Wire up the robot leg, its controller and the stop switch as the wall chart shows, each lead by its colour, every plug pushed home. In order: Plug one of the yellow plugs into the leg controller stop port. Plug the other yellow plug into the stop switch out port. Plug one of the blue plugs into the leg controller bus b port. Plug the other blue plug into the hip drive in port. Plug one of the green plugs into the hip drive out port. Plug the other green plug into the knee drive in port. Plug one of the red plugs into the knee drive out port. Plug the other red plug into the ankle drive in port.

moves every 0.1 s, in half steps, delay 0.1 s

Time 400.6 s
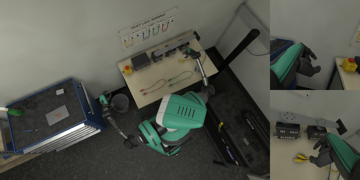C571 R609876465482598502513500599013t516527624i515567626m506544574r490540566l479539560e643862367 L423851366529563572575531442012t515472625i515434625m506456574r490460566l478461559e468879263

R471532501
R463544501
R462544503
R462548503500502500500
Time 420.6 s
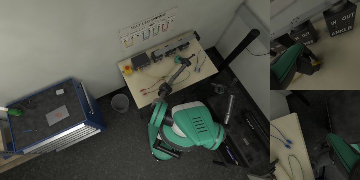C571 R660868384431545557555584500012t515527625i515567626m507543574r490540566l479539559e669872285 L597898461514598511562500422004t515468625i516441626m506456574r490460566l478461559e549853372

Lt501484495i502515494m500500497r500499498l501499498
L498502500t502475490i504523489r500500497
L498480500t503473489i505523489m500500497r500500497l501500497
L498454500t503473489i504523489m500500497r500500497l500500498e490490509
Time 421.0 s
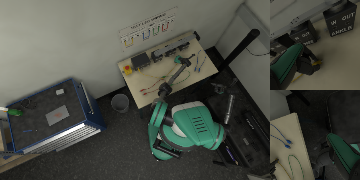C571 R660868384431545557555584500012t515527625i515567626m507543574r490540566l479539559e669872285 L597898461514598511562500422002t515467625i517444625m506456572r490460564l479460558e549853372

L498430500t503477491i503520491m500500497r500500497l500500498
L491422496500498498500t502484495i502513495m500500497r500500497l500500498
L463422484496488493500t502487496i502510496m500500497r500500497l501499498
L432428475494478485500t502486496i502512496m500500497l500499498
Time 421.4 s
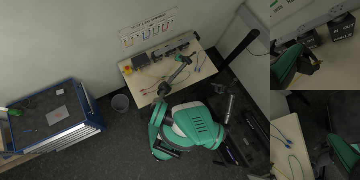C571 R660868384431545557555584500012t515527625i515567626m507543574r490540566l479539559e669872285 L596886461514598511563500422001t515466624i516443625m506456569r490460561l479460555e547851374

L410438469493472481500t503483495i503515495m500500497r500499497l500499498
L405448466493472481500t503481493i503517493m500500497l500500498
L405472464491472482500t503479492i503520491m500500497l500499498
L405494464491472480500t503477491i503523490m500499498r499499499
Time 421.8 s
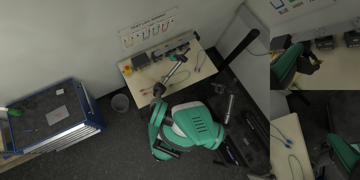C571 R660869384431545557555584500012t515527625i515567626m507543574r490540566l479539559e669872285 L580873455524596511574489434001t515466625i517443626m506456565r490459557l479459552e535856373

L403510464491470480500t504474489i505524489e437538476
L400512463491470482500r499498499
L400514463491472482500
L402514462491474482500e415518473
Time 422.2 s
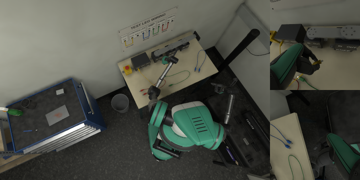C571 R660869384431545557555584500012t515527625i515567626m507543574r490540566l479539559e669872285 L561873448535593513584475451001t515465624i516443625m506455563r490458556l478458551e523864369

L400514463491472482500e384498479
L396512462491470480500e380490472
L395514460491470480500e390490461
L395514460491472480500e393484452
